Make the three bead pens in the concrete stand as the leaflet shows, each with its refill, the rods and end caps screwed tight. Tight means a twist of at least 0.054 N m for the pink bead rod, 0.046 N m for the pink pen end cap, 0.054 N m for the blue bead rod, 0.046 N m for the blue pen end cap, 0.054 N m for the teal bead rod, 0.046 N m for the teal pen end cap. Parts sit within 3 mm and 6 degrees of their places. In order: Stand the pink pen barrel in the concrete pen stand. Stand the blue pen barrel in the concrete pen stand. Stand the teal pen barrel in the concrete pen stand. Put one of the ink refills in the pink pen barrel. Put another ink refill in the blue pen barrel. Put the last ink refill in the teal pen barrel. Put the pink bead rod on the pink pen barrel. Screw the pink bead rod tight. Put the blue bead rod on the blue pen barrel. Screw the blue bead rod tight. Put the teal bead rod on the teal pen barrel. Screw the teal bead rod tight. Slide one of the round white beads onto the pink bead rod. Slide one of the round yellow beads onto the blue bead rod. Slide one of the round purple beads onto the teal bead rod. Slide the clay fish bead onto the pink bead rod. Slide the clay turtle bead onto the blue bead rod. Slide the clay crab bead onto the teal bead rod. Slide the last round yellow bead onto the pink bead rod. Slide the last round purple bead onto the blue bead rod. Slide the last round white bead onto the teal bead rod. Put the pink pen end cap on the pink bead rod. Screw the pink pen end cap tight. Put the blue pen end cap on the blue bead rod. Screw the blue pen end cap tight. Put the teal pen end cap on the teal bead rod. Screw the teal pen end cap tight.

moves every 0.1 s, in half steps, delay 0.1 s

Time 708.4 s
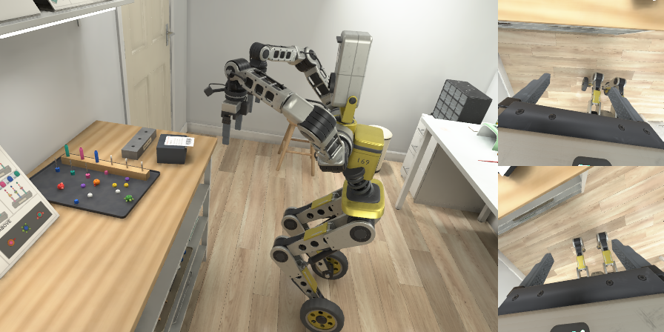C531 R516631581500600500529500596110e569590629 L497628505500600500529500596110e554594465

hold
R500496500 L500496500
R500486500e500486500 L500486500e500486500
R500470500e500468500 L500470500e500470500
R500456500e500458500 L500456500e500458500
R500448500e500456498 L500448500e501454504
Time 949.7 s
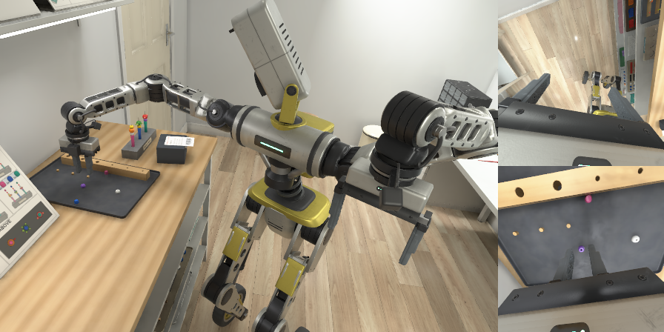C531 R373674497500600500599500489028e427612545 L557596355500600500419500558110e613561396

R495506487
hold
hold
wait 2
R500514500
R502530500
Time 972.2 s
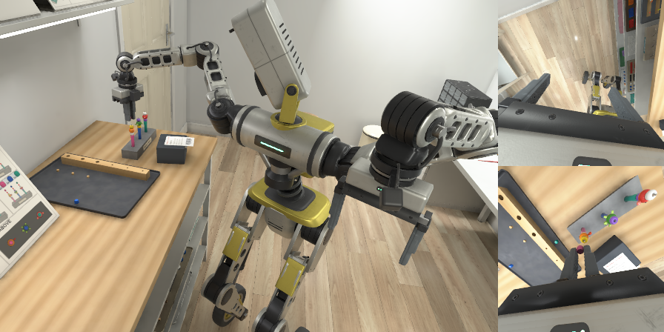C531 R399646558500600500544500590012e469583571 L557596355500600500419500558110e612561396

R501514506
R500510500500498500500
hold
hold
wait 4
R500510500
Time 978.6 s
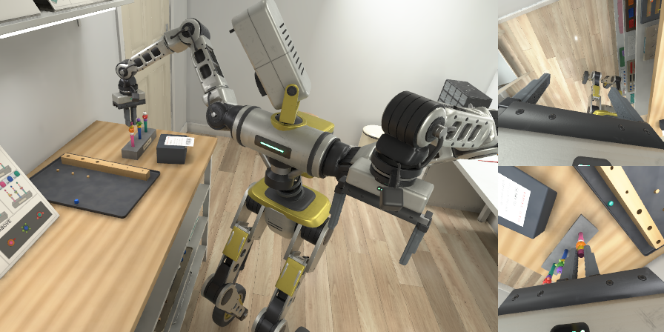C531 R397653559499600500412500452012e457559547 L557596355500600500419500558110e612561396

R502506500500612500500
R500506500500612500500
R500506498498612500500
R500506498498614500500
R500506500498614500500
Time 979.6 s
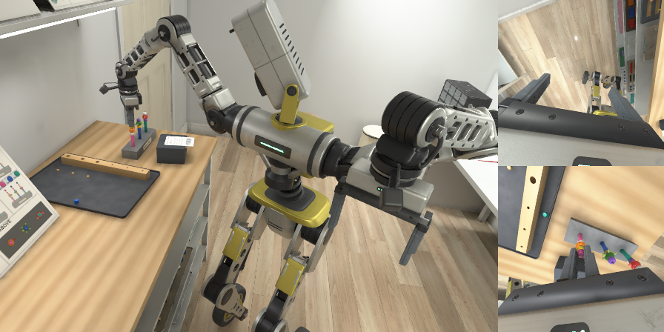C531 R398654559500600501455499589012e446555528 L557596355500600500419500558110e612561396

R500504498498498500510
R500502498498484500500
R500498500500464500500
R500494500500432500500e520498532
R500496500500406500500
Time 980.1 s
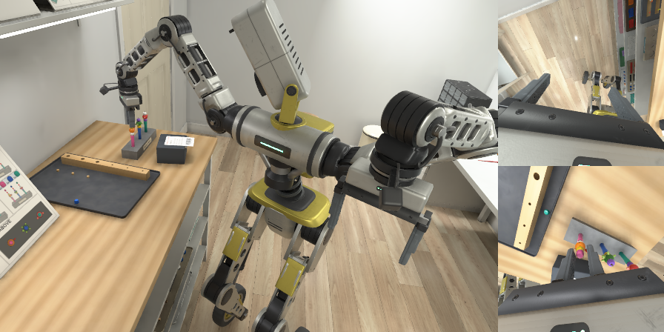C531 R398654559500600500439500579022e448555532 L557596355500600500419500558110e612561396

R500500500500392500500
R500502500500390500500
R500500500500390500500
R500500500502390500500
R500500500502388500500
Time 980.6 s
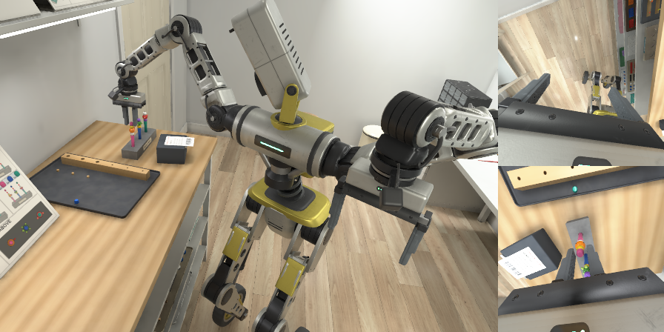C531 R398653559500600500400500493022e455557543 L557596355500600500419500558110e613561396

R500502500500388500500
R500500500500390500500
R500500500500390500500e522528544
R500500500500390500500
R500500500500390500500
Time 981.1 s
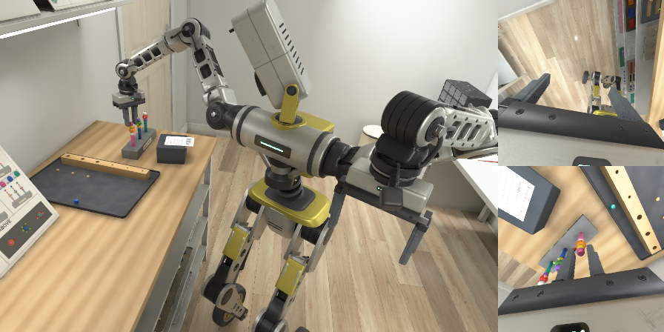C531 R398653559500600500464500407022e461564555 L557596355500600500419500558110e612562396

R500500500500390500500
R500502500500390498500
R500502500500388500500
R500500500500388500500
R500500500500390500500
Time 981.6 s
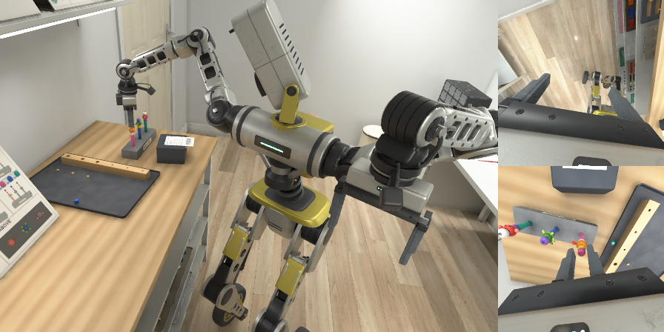C531 R398653559500600500552500415022e465571563 L557596355500600500419500558110e612562396

R500500500500390500500
R500500500500390500500
R500500500500388500500
R500500500500388500500
R500500500502390500500
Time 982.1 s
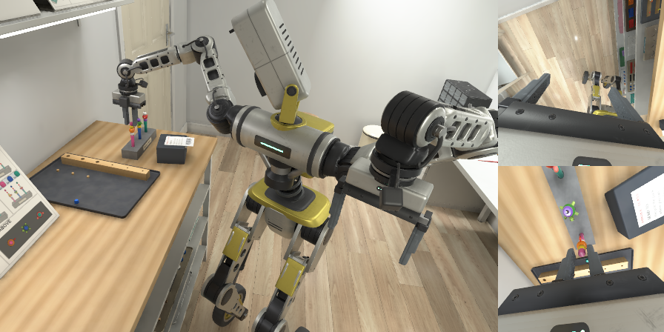C531 R398653559500600500599500510022e467579568 L557596355500600500419500558110e612562396

R500500500502390500500
R500500500500388500500
R500500500500388498500
R500502500500390498500
R500502498500390500500
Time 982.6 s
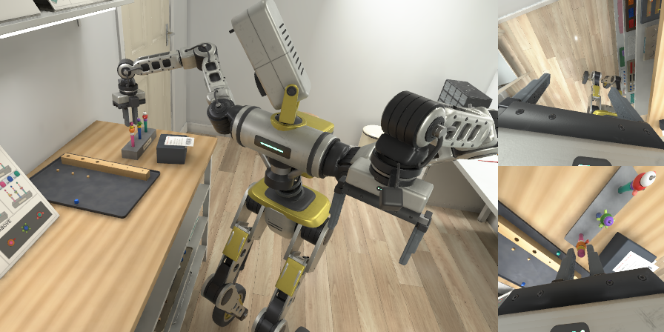C531 R398653559500600500552500585022e467585572 L557596355500600500419500558110e612562396

R500500500500396500500e505526511
R500500500500434500500
R500500500500476500500
hold
hold
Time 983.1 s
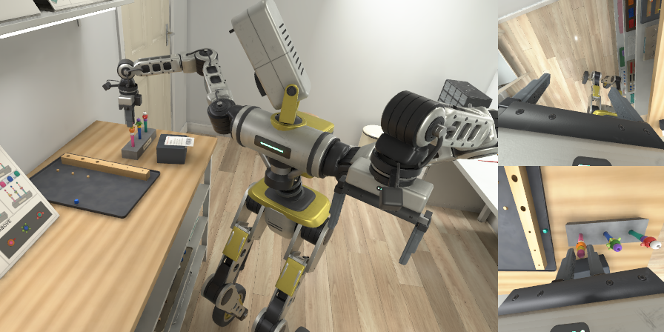C531 R398653559500600500495500600022e468588573 L557596355500600500419500558110e612562396

R500500500500500500487
hold
hold
hold
R500500500500504500497
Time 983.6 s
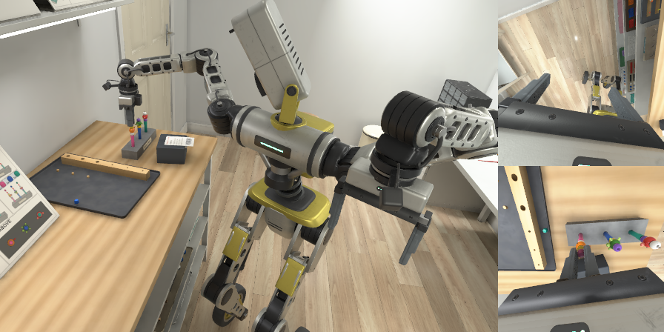C531 R398653559500600500495500600012e468588573 L557596355500600500419500558110e612562396

R500504500500516500506
R500508500500536500500
R500508500500568500500
R500508500500594500500
R500508500500608500500
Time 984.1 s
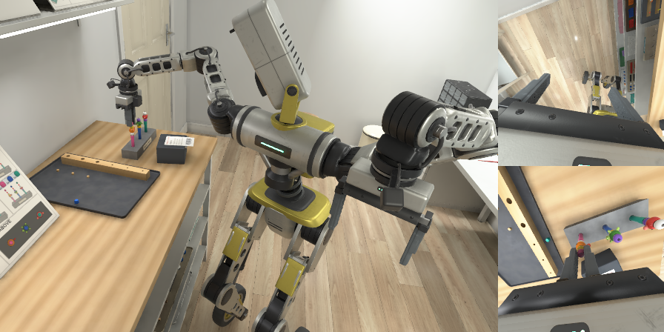C531 R398653559500600500540500592012e468586572 L557596355500600500419500558110e612561396

R500508500500612500500
R500508500500612500500e496482491
R500508500500612500500
R500508500500612500500
R500508500500612500500
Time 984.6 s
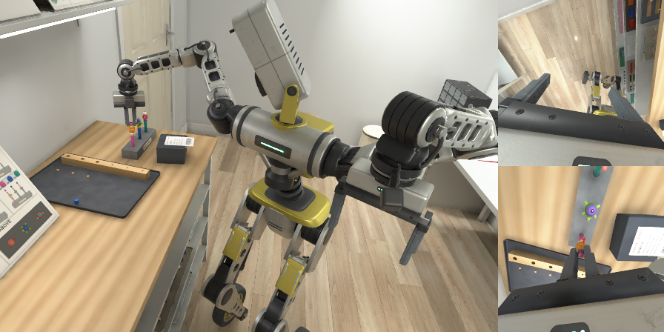C531 R398653559500600500599500514012e467579569 L557596355500600500419500558110e612561396

R500508500500612500500
R500508500500614500500
R500508500500614500500
R500508500500612500500
R500508502500612500500
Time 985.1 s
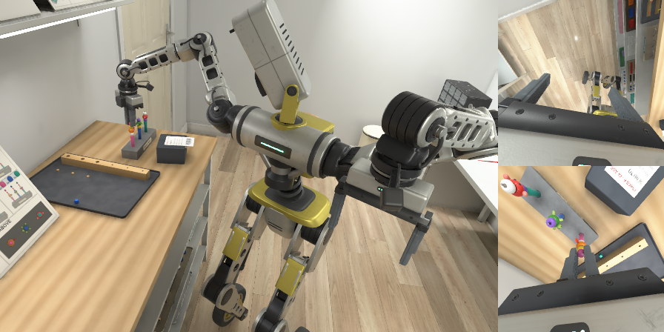C531 R398654559500600500563500423012e464572563 L557596355500600500419500558110e612561396

R500508502500612500500e489478480
R500508500500612500500e489478478
R500508500500612500500e485474471
R500508500500612500500
R500508500500612500500
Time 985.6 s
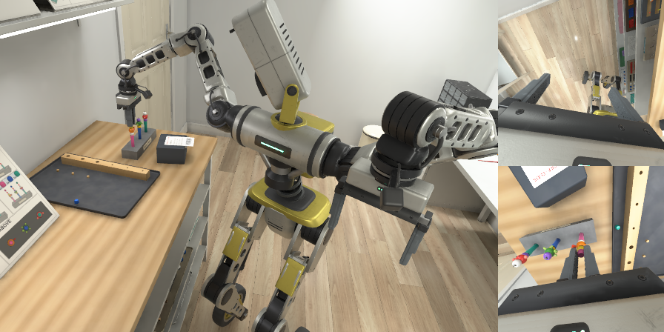C531 R398654559500600500467500406012e461565556 L557596355500600500419500558110e612561396

R500508500500612500500
R500506500500612500500
R500506500500612500500
R500506500500612500500
R500506500500612500500
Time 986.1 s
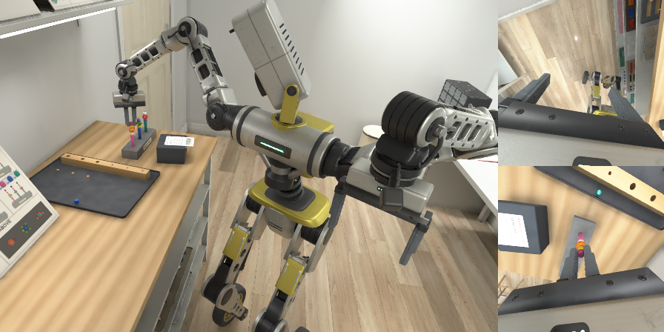C531 R398654559500600500401500488012e456558545 L557596355500600500419500558110e612561396

R500506500500614500500
R500506500500614500500
R500506500500612500500
R500506500498612500500e475496461
R500506500498604500500
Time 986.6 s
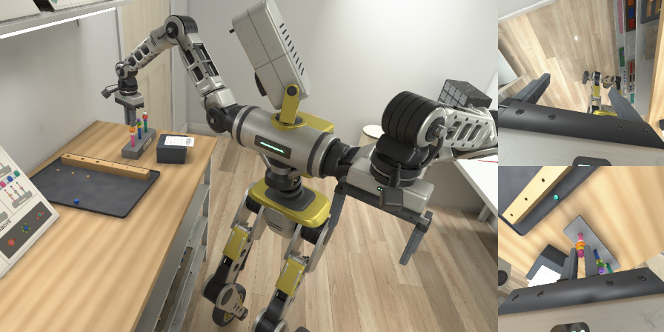C531 R398654559500600500431500572012e449555533 L557596355500600500419500558110e612561396

R500506500500566500500
R500506500500526500500
R500506500500506500500
R500506500
hold
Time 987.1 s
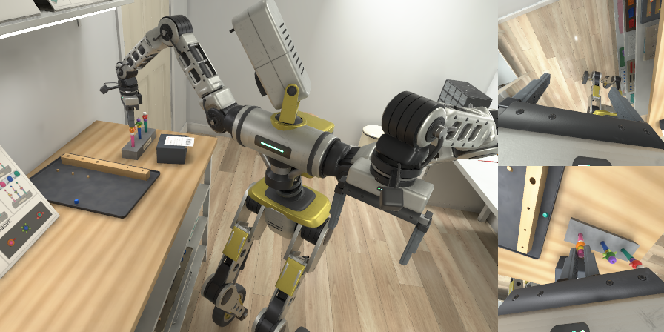C531 R398654559500600500455500589012e447555530 L557596355500600500419500558110e613561396

R500506500500498500510
R500502500500484500500
R500500500500464500500
R500496500500432500500
R500498500500404500500
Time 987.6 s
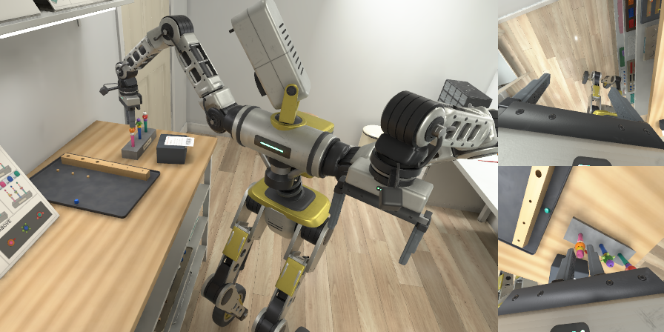C531 R398654559500600500433500574022e449555533 L557596355500600500419500558110e612561396

R500500500500392500500
R500500500500390500500e528512551
R500500500500388500500
R500500500500388500500
R500500500500390500500
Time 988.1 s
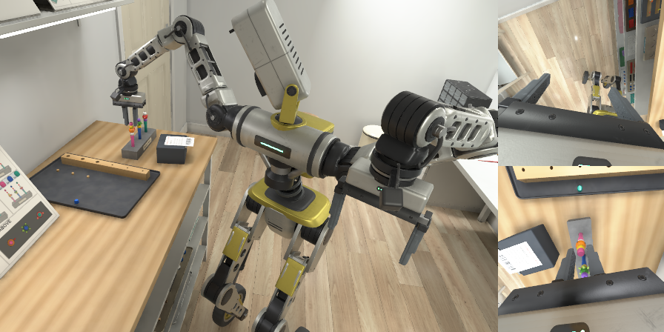C531 R398653559500600500402500482022e456558545 L557596355500600500419500558110e612561396

R500500498500390500500
R500500500500390500500
R500502500500390500500
R500502500500390500500
R500500500500390500500
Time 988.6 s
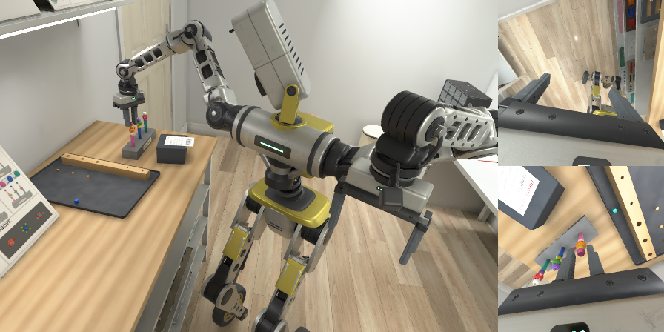C531 R398654559500600500464500407022e461564556 L557596355500600500419500558110e612561396

R500500500500390500500
R500500500500388500500
R500500500500388500500
R500500500500390500500
R500500500500390500500
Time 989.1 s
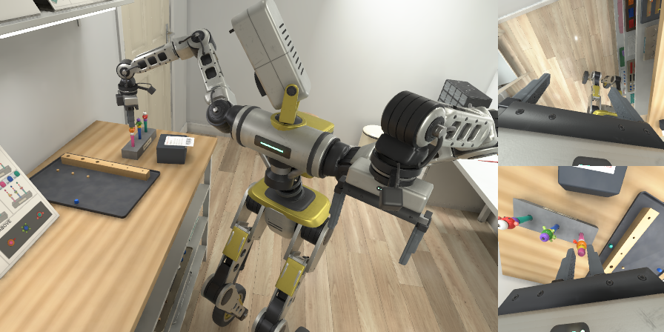C531 R398653559500600500560500420022e465572564 L557596355500600500419500558110e612561396

R500500500500390500500
R500500500500388500500
R500502500500388500500
R500502500500390500500
R500500500500390500500
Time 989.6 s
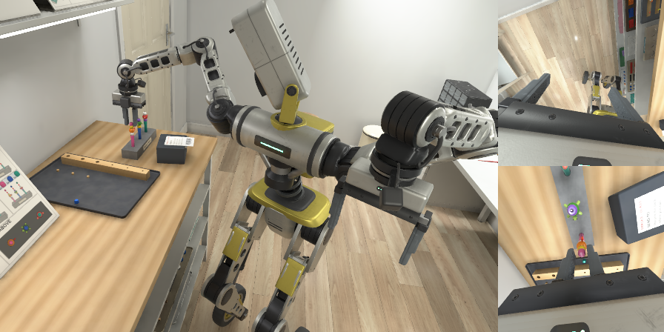C531 R398654559500600500600500510022e467579569 L557596355500600500419500558110e612561396

R500500500500388500500
R500500500502388500500e501530514
R500500500502390500500
R500500498500390500500
R500500500500388498500
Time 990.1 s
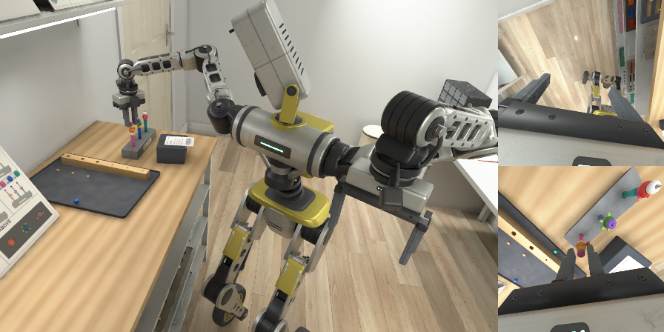C531 R398653559499600500544500590022e468586572 L557596355500600500419500558110e612561396

R500500500500396498500
R500500500500434500500
hold
hold
R500500500500500500500
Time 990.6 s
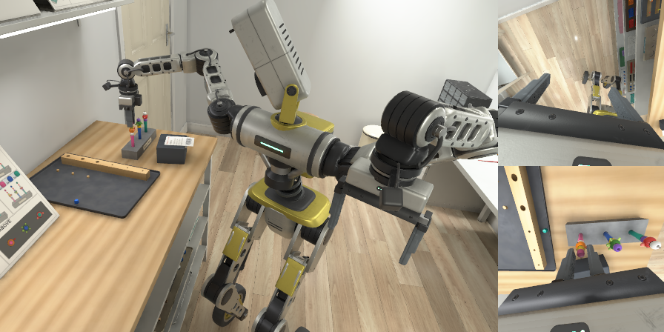C531 R398653559500600500495500600022e468588573 L557596355500600500419500558110e612561396

hold
hold
R500500500500500500487
hold
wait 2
R500502500500504500500
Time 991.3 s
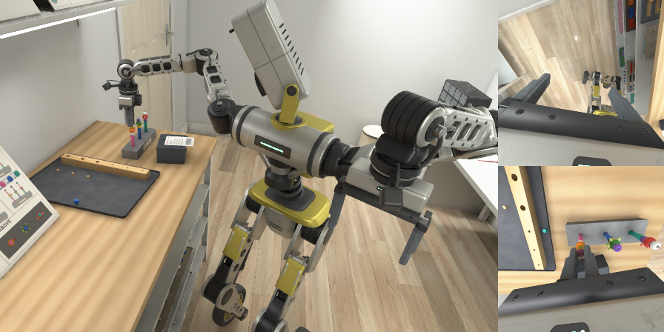C531 R398653559500600500495500600012e468588573 L557596355500600500419500558110e612561396

R500506500500518500497
R500508500500536500500
R500510500500566500500
R500510500500594500500e497488495
R500508500500610498500e497488495
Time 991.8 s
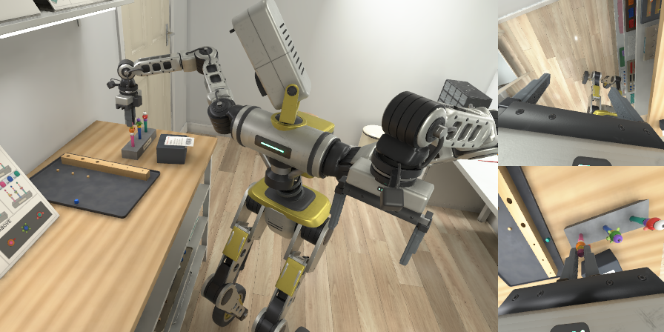C531 R398654559499600500540500592012e468586572 L557596355500600500419500558110e612561396

R500508500500612498500
R500508500500612500500
R500508500500612500500
R500508500500612500500
R500508500500612500500
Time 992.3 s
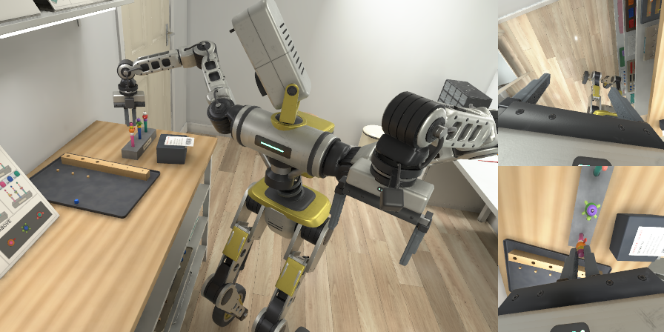C531 R398654559500600500599500514012e467580569 L557596355500600500419500558110e613561396

R500508500500612500500
R500508500500614500500
R500508500500614500500e492478483
R500508500500612500500
R500508500498612500500
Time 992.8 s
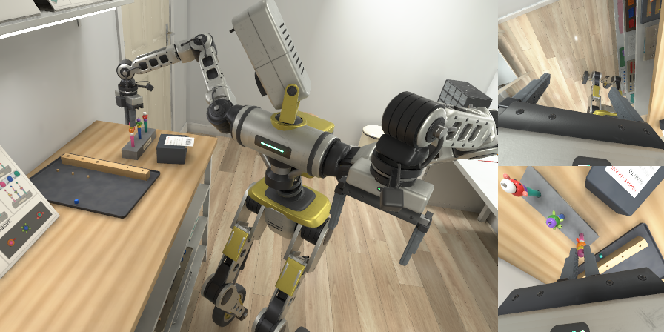C531 R398654559500600500563500423012e465573565 L557596355500600500419500558110e613561396

R500508500500612500500
R500508500500612500500
R500508500500612500500
R500508500500612500500
R500508500500612500500
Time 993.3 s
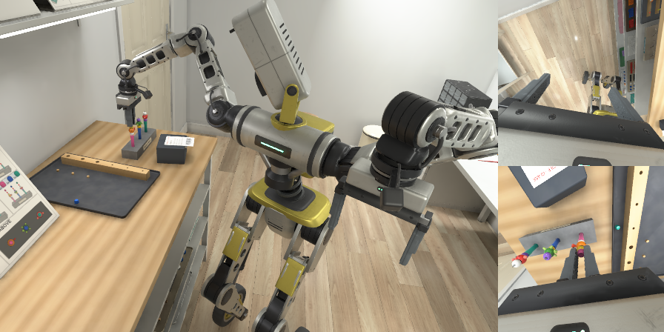C531 R398654559500600500458500409012e462565557 L557596355500600500419500558110e612561396

R500508500500612500500
R500508500500612500500
R500508500500614500500
R500508500500614500500e477484464
R500508500500612500500
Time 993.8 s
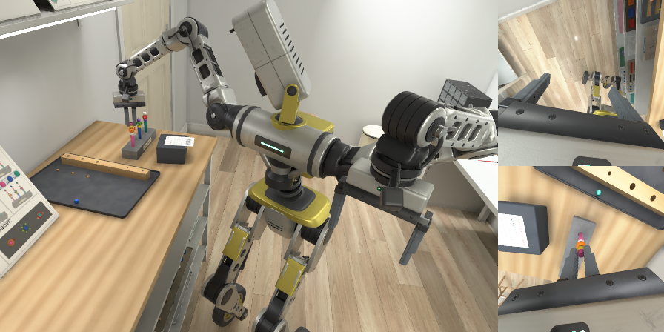C531 R398654559500600500401500489012e457559547 L557596355500600500419500558110e612561396

R500508500500612500500
R500508500500612500500
R500506500498612500500
R500506500498612500500
R500506500500606500500
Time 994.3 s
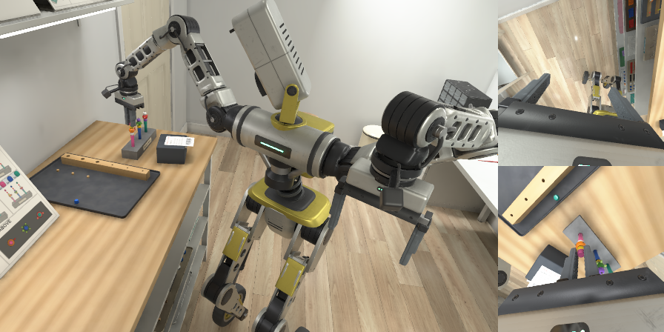C531 R398654559500600500431500572012e450556535 L557596355500600500419500558110e613561396

R500506500500568500500
hold
R500506500
hold
R500506498500498498510
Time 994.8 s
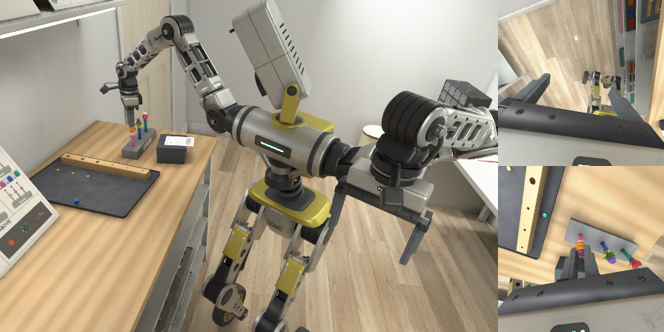C531 R398654559500600500455500589012e448555531 L557596355500600500419500558110e613561396

R500504500500484498500
R500500500500464500500
R500496500500434502500
R500496500500408500500
R500500500500396500500e526510550
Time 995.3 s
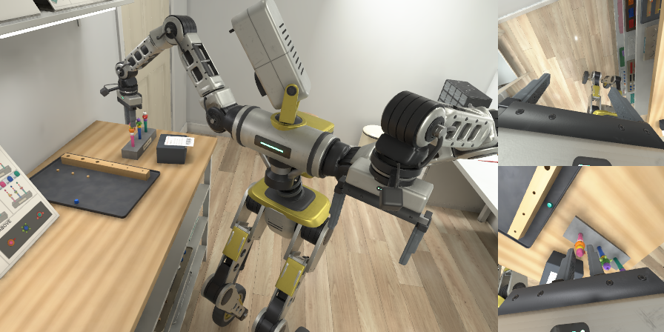C531 R398654559500600500420500560022e451556536 L557596355500600500419500558110e612561396

R500502500500394500500
R500500500500392500500
R500500500500392500500
R500500500500392500500
R500500500500394500500
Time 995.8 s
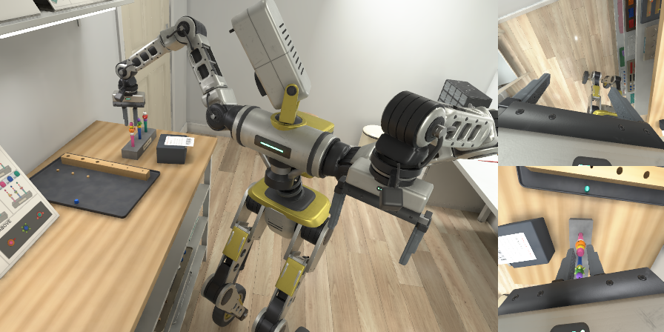C531 R398654559500600500406500466022e458560548 L557596355500600500419500558110e612561396

R500500500500394500500
R500500500500394500500
R500500500500392500500
R500500500502392500500
R500502500500392500500
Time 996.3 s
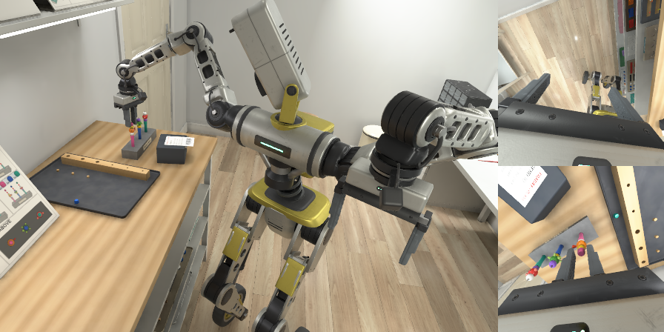C531 R398654559500600500476500403022e462566558 L557596355500600500419500558110e612561396

R500502500500400500500
R500500500500438500500
R500500500500476500500
R500500500
hold
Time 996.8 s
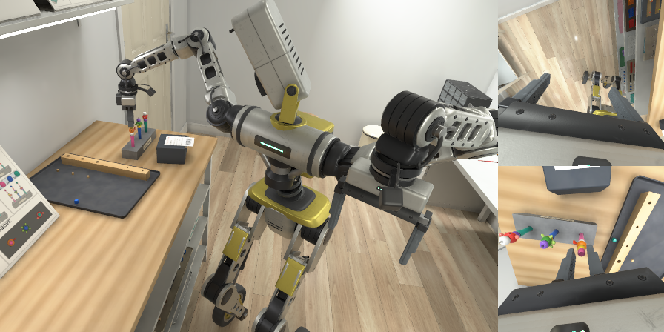C531 R398654559500600500525500403022e464570562 L557596355500600500419500558110e612561396

R500500500500502500486
hold
hold
hold
R500500500500502500500
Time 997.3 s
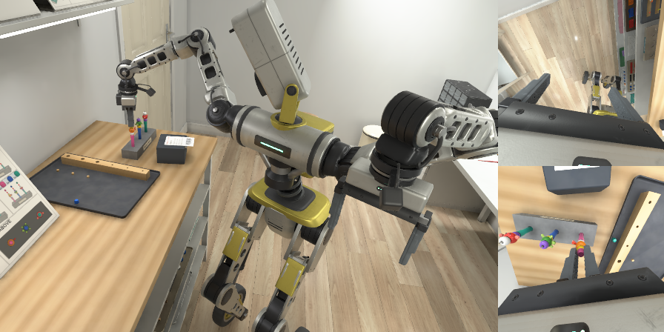C531 R398654559500600500524500403012e464570561 L557596355500600500419500558110e613561396

R500504500500516500500
R500508500500536500500e495498497
R500508500500562500500
R500508500500582500500
R500508500500592500500
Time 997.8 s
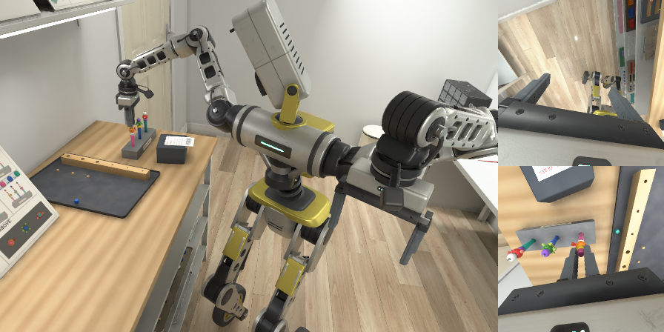C531 R398654559499600500482500402012e462567559 L557596355500600500419500558110e613561396

R500508500500596500500
R500508500500596500500
R500508500500596498500
R502508500500596498500
R500508502498592500500
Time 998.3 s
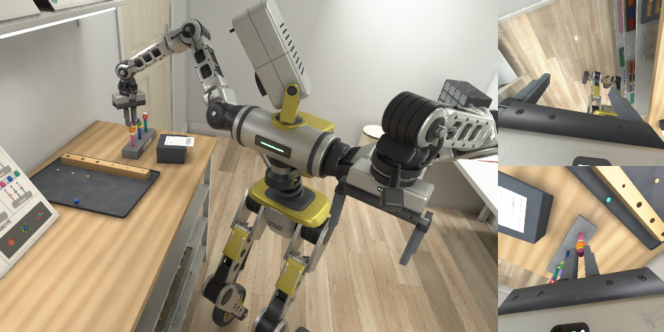C531 R398654559500600500414500450012e458561550 L557596355500600500419500558110e613561396

R503508514490570500500
R503508524484554500500
R503508520487570497500
R500506510494596493500
R502506508500612490500e475488465
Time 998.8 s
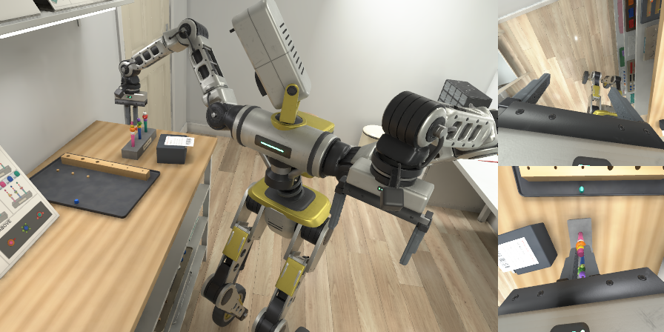C531 R398654562499600491404501527012e456560548 L557596354500600500419500558110e613561396

R501506506500616490500e475488461
R501506504500614490500
R498504502502608491500
R498502492511570493500
R496500482518528496500
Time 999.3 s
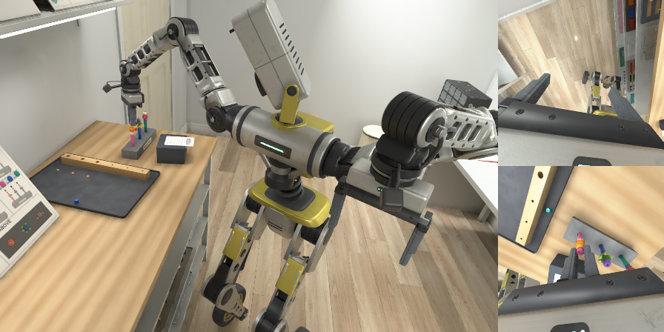C531 R398654561500600494453505588012e449557536 L557596355500600500419500558110e612561396

R496500484514506499500
hold
hold
R500500500
hold
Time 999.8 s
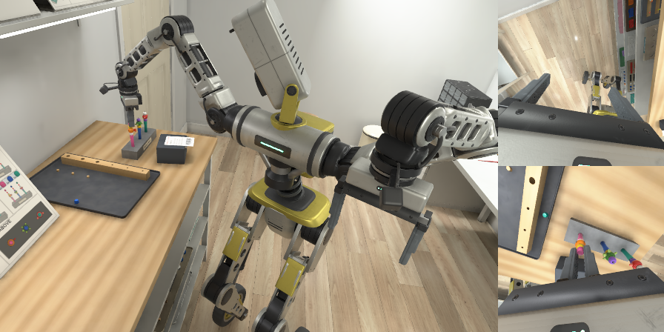C531 R398654559500600500455500589012e448555532 L557596355500600500419500558110e612561396

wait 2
R500500500500484500500
R500500498500464500500
R500500498500438500500
R500500498500416500500
R500502500500406500500e527508547
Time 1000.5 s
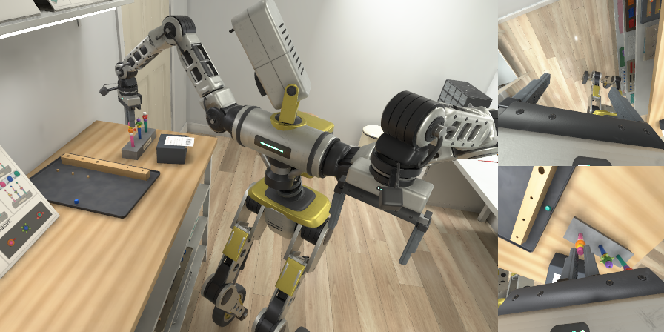C531 R398654559500600500428500569012e451556536 L557596355500600500419500558110e612561396

R502502500500404500500
R502500500498404500500
R500500498500410500500
R499500494500444500500
R500500492500480498500
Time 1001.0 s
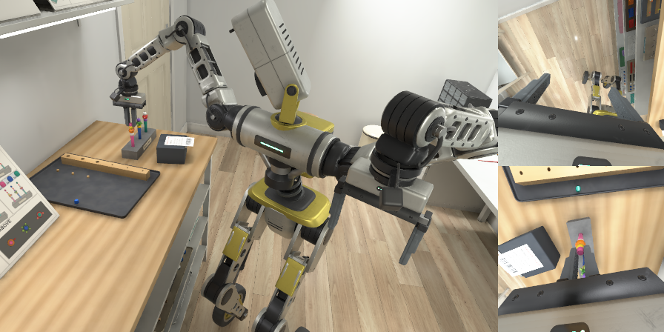C531 R398654559500600500400500493012e456558546 L557596355500600500419500558110e612561396

R500500498
R499500506500500500500
hold
hold
hold
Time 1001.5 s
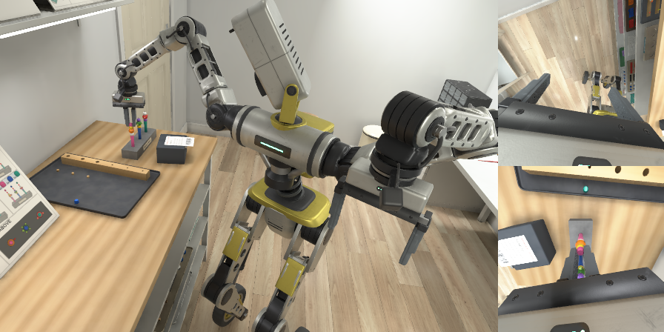C531 R398654559500600500401500489012e456559546 L557596355500600500419500558110e613561396

R500500500500500500512
hold
hold
hold
R500490500
R500470500
